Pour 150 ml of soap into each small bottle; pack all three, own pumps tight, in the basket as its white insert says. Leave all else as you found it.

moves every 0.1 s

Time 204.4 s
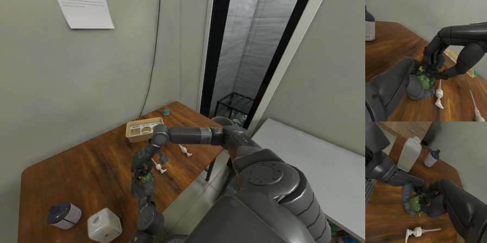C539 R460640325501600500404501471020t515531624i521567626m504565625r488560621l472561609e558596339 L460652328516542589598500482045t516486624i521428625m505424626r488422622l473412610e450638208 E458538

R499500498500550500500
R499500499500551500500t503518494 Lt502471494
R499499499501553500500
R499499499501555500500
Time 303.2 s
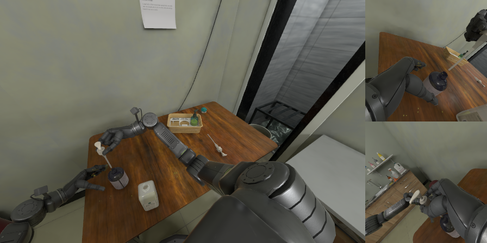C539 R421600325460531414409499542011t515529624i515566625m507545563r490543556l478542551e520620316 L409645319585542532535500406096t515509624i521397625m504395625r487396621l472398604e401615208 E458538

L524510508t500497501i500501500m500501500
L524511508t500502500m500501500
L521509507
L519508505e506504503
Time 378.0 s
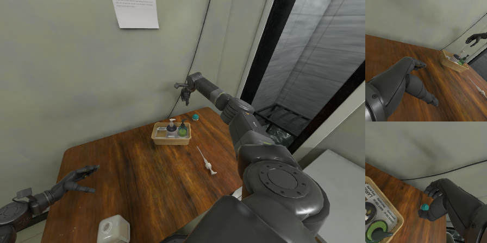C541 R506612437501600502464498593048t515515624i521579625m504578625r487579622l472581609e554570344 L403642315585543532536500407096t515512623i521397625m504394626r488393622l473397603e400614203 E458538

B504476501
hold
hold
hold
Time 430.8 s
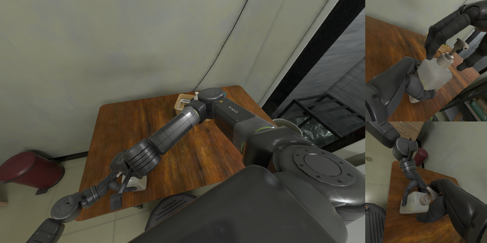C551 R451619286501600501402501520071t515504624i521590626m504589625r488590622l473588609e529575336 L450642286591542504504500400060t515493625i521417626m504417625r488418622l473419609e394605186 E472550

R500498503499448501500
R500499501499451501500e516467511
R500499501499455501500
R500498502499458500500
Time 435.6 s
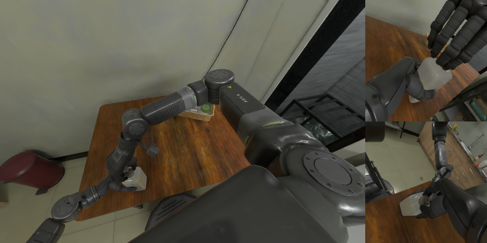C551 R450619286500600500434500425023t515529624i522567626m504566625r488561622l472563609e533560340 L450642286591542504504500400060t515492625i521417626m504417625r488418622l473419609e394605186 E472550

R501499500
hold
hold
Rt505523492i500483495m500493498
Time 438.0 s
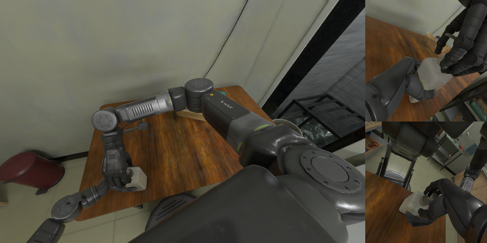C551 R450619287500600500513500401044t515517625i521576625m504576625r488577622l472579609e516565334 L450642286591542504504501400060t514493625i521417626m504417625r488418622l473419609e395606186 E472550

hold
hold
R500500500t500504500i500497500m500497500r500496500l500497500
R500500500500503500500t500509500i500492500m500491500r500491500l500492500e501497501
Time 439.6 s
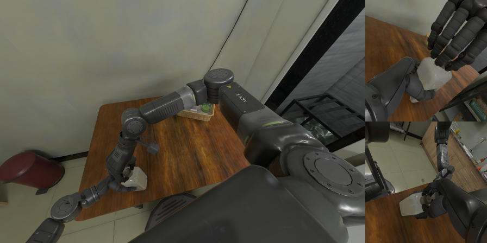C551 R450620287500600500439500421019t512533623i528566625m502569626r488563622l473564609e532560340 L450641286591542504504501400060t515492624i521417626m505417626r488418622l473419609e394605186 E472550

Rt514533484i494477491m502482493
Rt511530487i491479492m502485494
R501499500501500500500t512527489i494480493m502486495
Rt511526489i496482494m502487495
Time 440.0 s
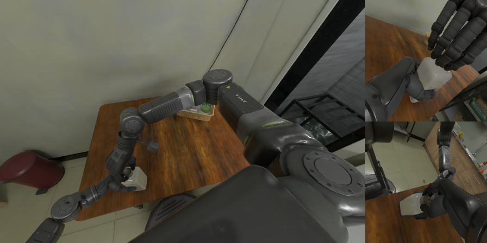C551 R450619287500600500442500419022t515531623i523567625m503568626r488562622l473564609e531560340 L450642286591542503503500400060t515492624i521417626m505417626r488418622l473419609e394605186 E472550

Rt510526489
Rt505514496i498491498m501494498
Rt499500500i501500500m501500500
Rt498499500i501501500m500501500r500501500l500501500
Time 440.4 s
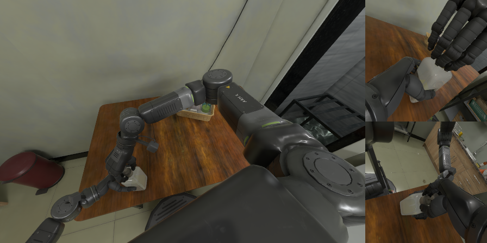C551 R450619287500600500442500419024t516530624i524569625m502569626r488562622l473564609e531560340 L450642286591542503503500400060t515492624i521417626m505417626r488418622l473419609e394605186 E472550

Rt499499500i500501500m500502500r500502500l500502500
Rt500498500i499501500m500502500r500503500l500503500
Rt500498500i499502500m500503500r500504500l500504500
Rt500489500i499509500m501508500r500512500l500512500
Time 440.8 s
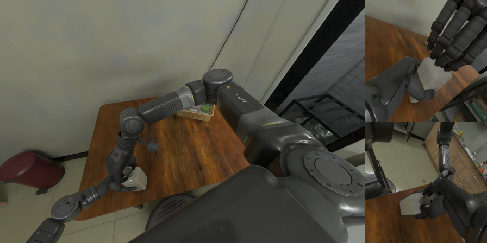C551 R450619287500600501441500419030t515527624i523571626m502572626r488566622l472568609e531560340 L450642286591542504504500400060t515492624i521417626m505417626r488418621l473419609e394605186 E472550

Rt500489500i498511499r500512500l500512500
R501499500i498507500m501503500
Ri499500500
Ri499496500m501499499
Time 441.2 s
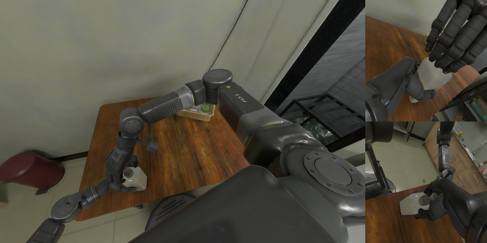C551 R450619287500600501441500419046t515517624i521579625m503577626r488577622l472579609e531560340 L450642286591542504504500400060t515492624i521417626m505417626r488418621l473419609e394605186 E472550

R500499500
R499499501500492500500t500500501
R499499501500478500500r500499500
R500499500499466500500e478508493
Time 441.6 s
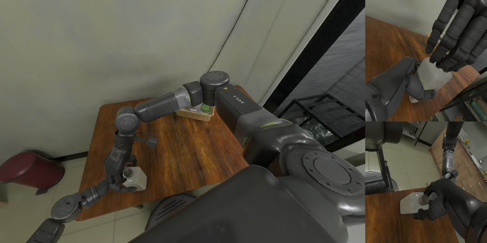C551 R449619287500600501458500409045t515517625i521576625m504577625r488577622l472579609e529561339 L450642286591542504504500400060t515492624i521417626m505417626r488418621l473419609e394605186 E472550

R500499499499461500500
R500499500500469500500
R500499500500484500500
R501499500500495500500
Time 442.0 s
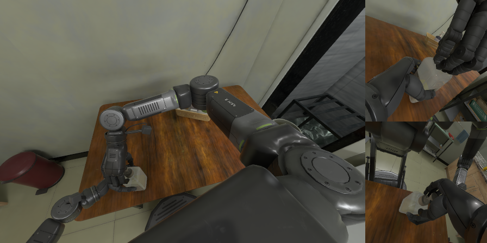C551 R449619287500600500491500400045t515517625i521576625m504577625r488577622l472579609e520564336 L450642286591542504504500400060t515492624i521417626m505417626r488418621l473419609e394605186 E472550

hold
Rt500506499i500495500m500495500r500494500l500495500
Rt500512499i500489500m500489500r500488500l500490500
Rt500512500i500489500m500489500r500488500l500489500
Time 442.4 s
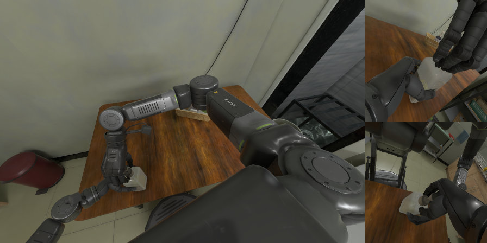C551 R449619287500600500492500400030t515525624i521570625m504569625r488568622l472572610e520564336 L450642286591542504504500400060t516492624i521417626m505417626r487418621l473419609e394605186 E472550

Rt500504500i500498500m500499500r500496499l500495500
Rt502520493i500490497m500498498
Rt505541480i499479492m500492496 Lt499470496m499509498r501505500
Rt508550468i499470487m501487494
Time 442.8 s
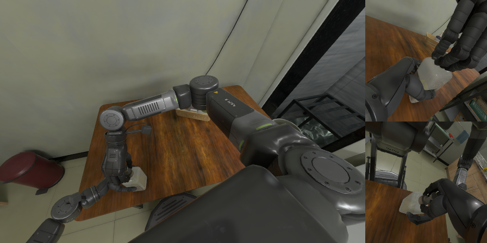C551 R449619287500600500492500400022t515532623i521571625m504568624r488567621l472569609e520564336 L450642286591542504504500400060t515493624i521417626m504417626r488418621l473419609e394605186 E472550

Rt508546471i499468486
R501498500500506500500t508547470i499462484m501482494r500496500l500496500
R502499500500516500500t507542476i499465486m501484495
R502499500501527500500t507538479i500467488m501485495e521492508
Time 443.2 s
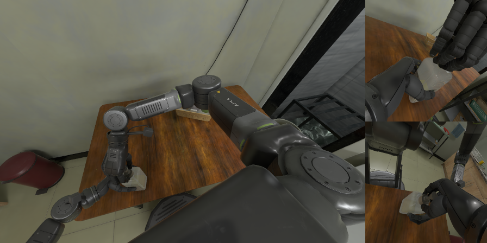C551 R450619287500600500478500402021t512532623i524569625m504568625r488563621l472566610e522564337 L450642286591542504504501400060t514493624i521418626m504417626r488418622l473419609e394605186 E472550

R502499500501534500500t509542476i497467487m500485494 Lt502469496
R502499501501536500500t512543475m500484494
R501499502500536501500t514542477i502469488
R501499501500529501500t515538480i496473489m501485494e514486505
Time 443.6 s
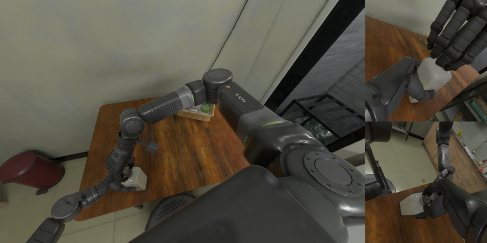C551 R450620287500600500436500423021t505533622i521568625m503568625r488563621l472565610e531560340 L449642287591542504504500400060t514492624i521417626m504417626r488417622l473419609e394606186 E472550

Rt517534484i496476491m501487495
R500499501500502500500t519532486i501478493m501488496
R500499502500493500500t519530487i500479493
R500499502500489500500t518529488i499478493m500490497
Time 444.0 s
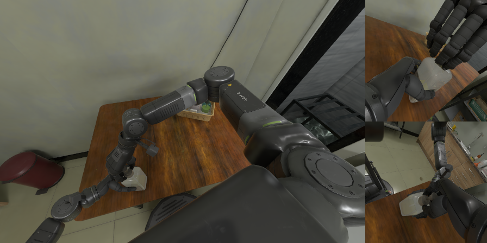C551 R450619287500600500435500424021t509532623i522569626m504566625r488563621l472565610e532558341 L450642286591542503503500400060t514493624i521417626m504417626r488417622l473419609e394606186 E472550

R501499501501490500500t517527489i498479493m500491497 Lt503470496
R501499500501494500500m500492497
Rt514527489m500493497
hold
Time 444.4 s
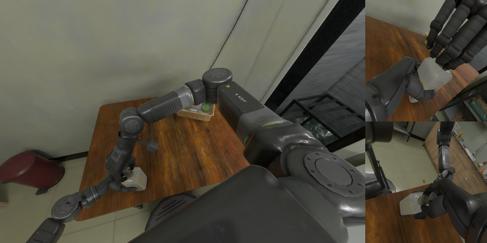C551 R450619287500600500442500419021t512531623i522569626m503565624r488563621l472565610e531559340 L450642286591542503503500400060t514493624i521417626m504417626r488417622l473419609e394606186 E472550

Rt514529487i498477492
Rt514531486
Rt511524491i498482494m501495498
Rt504508498i499494499m500498500
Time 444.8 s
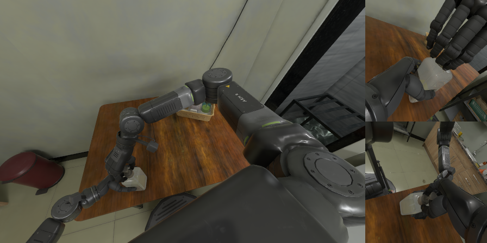C551 R450619287500600500442500419021t512531623i522570626m504565624r488563621l472565610e531559340 L450642286591542503503501400060t514493624i521417626m504417626r488418622l473419609e394606186 E472550

Rt500499500i500501500m500501500r500501500l500501500
R501499501500500500500t500499500i500501500m500501500r500502500l500502500
Rt501498500i500502500m500502500r500503500l500503500
Rt501498500i500502500m500502500r500503500l500503500
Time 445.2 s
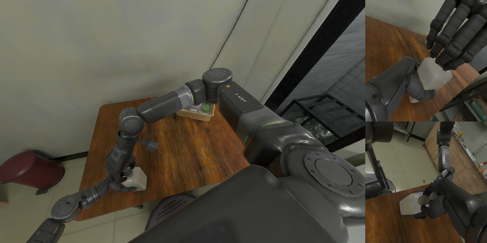C551 R450619287500600500442500419026t512528623i522572626m503567625r488565621l472567610e531559340 L450642286591542504504501400060t515493624i521417626m504417625r488418622l473419609e394606186 E472550

Rt501493500i500505500m500506500r500507500l500507500
Rt502491501i499506500m500509500r500509500l500510500
Ri499502500m501506501l500508500
Rt502496501i499498500
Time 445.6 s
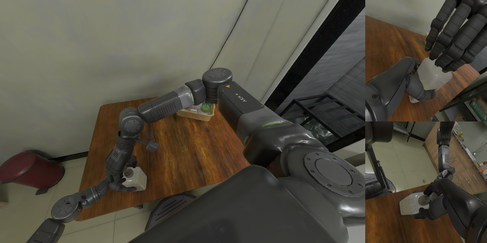C551 R450619287500600500442500419041t514520624i521577626m504575625r488574621l472577610e531559340 L450642286591542504504501400060t515493624i521417626m504417625r488418622l473419609e394605186 E472550

Rm501499500
R502500499
R504500499t501504500i500496500m500497500r500498500l500498500
R504500499500500499500t501506500i500493500m500495500r500496500l500493500
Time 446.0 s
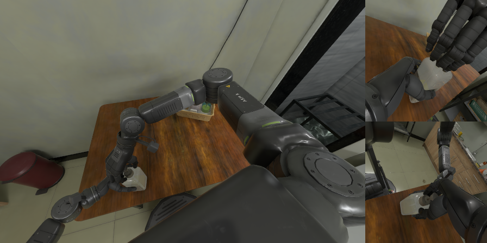C551 R450619287500600500442500419037t515521625i521573626m504573625r488574621l472576610e531559340 L450642286591542504504501400060t515493624i521417626m504417625r488418622l473419609e394605186 E472550

Ri500493500r500496500l500491500
Rt500505500i500498499m500495500r500496500l500496500
Rt500504500m500495500r500496500l501497500
Rt501513497i500490498m500497499r500493500l501495500
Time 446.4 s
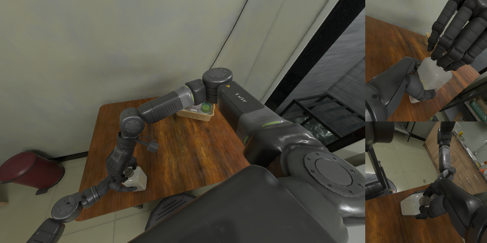C551 R450619286501600500442501419028t515527625i521570625m504569626r488568621l472569610e531559340 L450642286591542504504500400060t516493624i521417626m504417625r488418622l473419609e394606186 E472550

R501500500t503528489i499480495m500493497
Rt504538482i499475492m500489495
Rt503529487i499480493m500491496
Rt502522491i499482494m501492497
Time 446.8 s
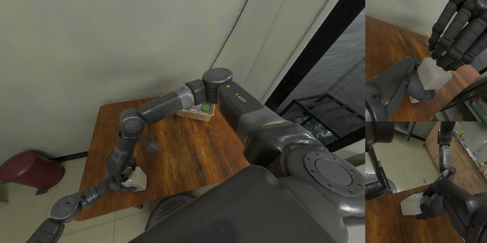C551 R450620286501600500442501419023t516531623i521568626m503569625r488563621l473565610e531559340 L450642286591542504504501400060t516493624i521417626m504417625r488418622l473419609e394605186 E472550

Rt502519493i499483495
Rt501516495i499486496m501493498
Rt501515496i500487497m500495499
Rt501513496i500488497
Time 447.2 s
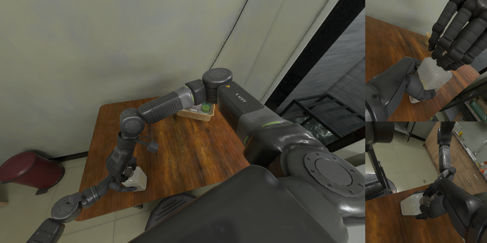C551 R450620286501600500442501419024t515529624i521568626m504569625r488563621l473565610e531559340 L450642286591542504504500400060t516493624i521417626m504417625r488418622l473419609e394605186 E472550

Rt501512497i500489498m500496499 Lt500484499i499509499m500504499r500503500
Lt499500500i500501500m500501500r500500501
Rt501513496i499489497 Lt500501500i500499500m500499500r500499500l500499500
Lt500501500i500499500m500499500r500498500l500498500
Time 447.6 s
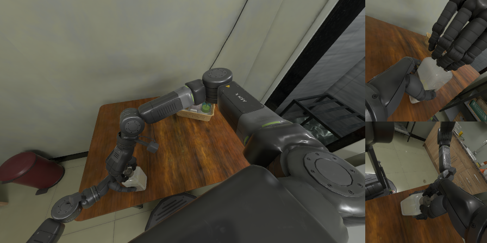C551 R450620286501600500442501419024t516529624i522568626m504569625r488563621l473565610e531559340 L450642286591542504504500400065t516495624i521415626m504416626r488417622l473418609e394605186 E472550

Lt500501500i500498500m500498500r500498499l500497500
Lt500502500i500498500m500498500r500497500l500496500
Rt501517495i499488496m501495498 Lt499507500i500492500m500490500r500490500l500492499
Rt501518494i499487496 Lt499511500i500487500m500486500r500486500l500488497
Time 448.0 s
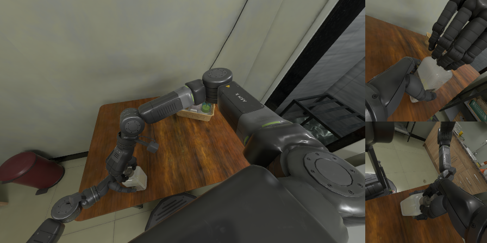C551 R450620286501600500442501419024t515528624i521567625m504568625r488563621l473565610e531559340 L450642286591542504504500400076t515500625i521409626m504409626r488409622l473411609e394605186 E472550

Rt501521494i499485496m500493498r500498500l500499500 Lt500514499i500487500m500483500r500484500l500486495
Rt502522493i499484496 Lt500511498i500489498m500488499r500487500l499487494
Rt502523493m500492498 Li500494498
Rt502521494m501493498
